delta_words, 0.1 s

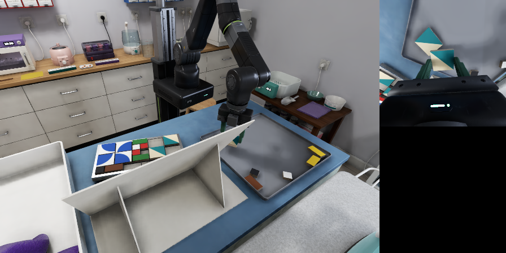R 160 474 594, 0 100 0, 91 0 -42, 56. Base. Camera 541, 0 58 81, 100 -1 0

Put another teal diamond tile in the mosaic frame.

R left 52 away 3 cw 9 close 10 B500500500
